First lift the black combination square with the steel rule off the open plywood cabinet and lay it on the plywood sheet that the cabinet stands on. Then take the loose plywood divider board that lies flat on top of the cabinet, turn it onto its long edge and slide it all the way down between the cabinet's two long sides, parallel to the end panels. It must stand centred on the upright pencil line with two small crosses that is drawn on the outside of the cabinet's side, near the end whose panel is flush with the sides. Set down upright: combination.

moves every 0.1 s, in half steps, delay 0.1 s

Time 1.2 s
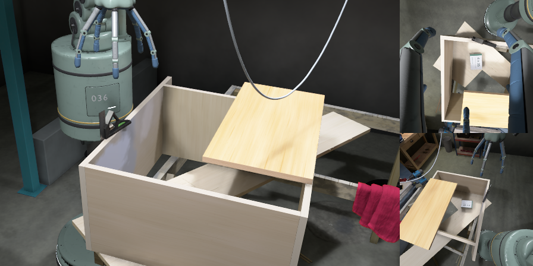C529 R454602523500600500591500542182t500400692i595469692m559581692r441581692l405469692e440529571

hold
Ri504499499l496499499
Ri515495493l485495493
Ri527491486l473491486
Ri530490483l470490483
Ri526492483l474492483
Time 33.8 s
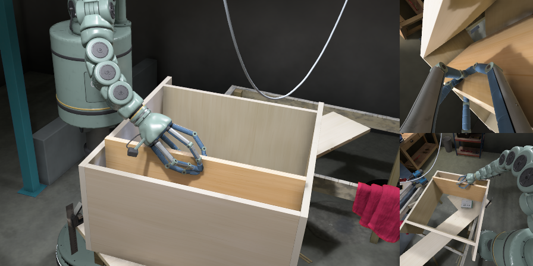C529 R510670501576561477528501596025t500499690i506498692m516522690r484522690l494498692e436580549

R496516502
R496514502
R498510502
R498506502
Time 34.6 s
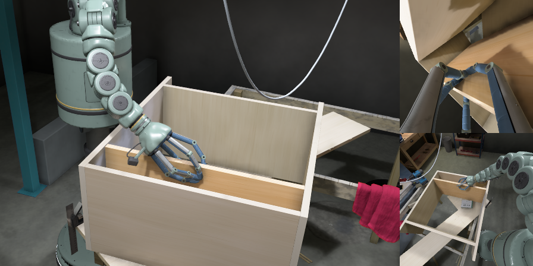C529 R510676501576561477528501596025t500499690i506498692m516523690r484522690l494498692e438585547

R496498502
hold
R500504502500500500500t500520490i471510484m482475489r518475489l529509484
Rt500501500i500500501m500500501r500500501l501500500
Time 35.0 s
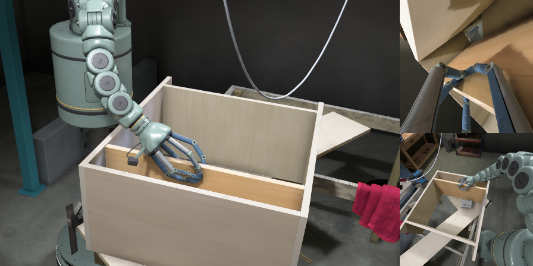C529 R510676501576561477528501596025t500499690i506498692m516522690r484522690l494498692e438586547

Rt500499500i501500500m500501500r500501500l499500500
Rt500498500i501500500m501501500r499501500l499500500
Rt500498499i500500498m500501499l499500499
Rt500497500i501500499m501501500r499501500l499500499
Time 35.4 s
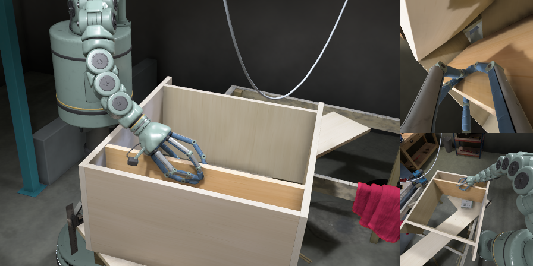C529 R510676502576561477528501596031t500497690i510497693m518525691r482525691l490497693e438586547

Rt500486501i510497499m505507500r495507500l489497499
Rt500478501i516495499m510513500r490513500l481494498
Rt500476501i519494499m512516500r488516500l477493499
Rt500481501i516495500m509512501r491513501
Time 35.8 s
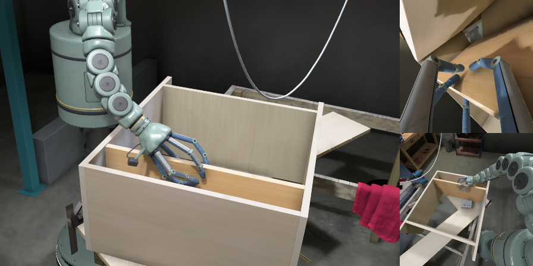C529 R510676502576561477528501596058t500479691i522493691m525535691r475534691l477492691e438586547

Rm504505501r496506501
Rm500500501r500500501l498500500
Rm498497500r502497500
Rm497496500r503496500
Rm497496500r503496500
